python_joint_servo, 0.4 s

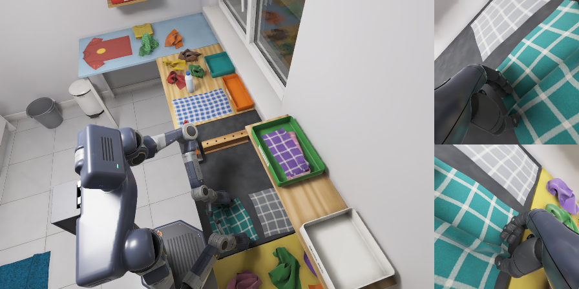R joints 82 33 -121 100 4 -57 47, 419 -171 20, -5 0 -100, 100 1 -5, 29, tips 15 25 124, 24 69 125, 6 69 125, -10 41 66, -21 39 60. L joints 23 60 -126 94 14 -65 103, 404 34 18, -4 0 -100, -100 9 4, 38, tips 15 -20 124, 24 -73 126, 6 -73 125, -10 -41 66, -21 -39 59. Torso joints 659. Base. Camera 294 -445 1338, 13 55 -82, 95 -30 -6
right.servo_j([1.437, 0.576, -2.104, 1.743, 0.062, -0.993, 0.827])
right.gripper.move(0.029)
right.move_thumb(0.015, 0.025, 0.124)
right.move_index(0.024, 0.069, 0.125)
right.move_middle(0.006, 0.069, 0.125)
right.move_ring(-0.010, 0.041, 0.066)
right.move_little(-0.021, 0.039, 0.060)
left.servo_j([0.406, 1.046, -2.194, 1.645, 0.240, -1.135, 1.803])
left.gripper.move(0.038)
left.move_thumb(0.015, -0.020, 0.124)
left.move_index(0.024, -0.073, 0.126)
left.move_middle(0.006, -0.073, 0.125)
left.move_ring(-0.010, -0.041, 0.066)
left.move_little(-0.021, -0.039, 0.059)
torso.move(0.659)
base.move(0.000, 0.000, 0.000)

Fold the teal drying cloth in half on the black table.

right.servo_j([1.406, 0.588, -2.079, 1.726, 0.097, -0.973, 0.791])
right.gripper.move(0.032)
right.move_thumb(0.015, 0.024, 0.124)
right.move_index(0.024, 0.070, 0.125)
right.move_middle(0.006, 0.070, 0.125)
left.servo_j([0.404, 1.041, -2.194, 1.636, 0.237, -1.129, 1.802])
left.gripper.move(0.037)
left.move_index(0.024, -0.073, 0.125)
left.move_ring(-0.010, -0.041, 0.065)
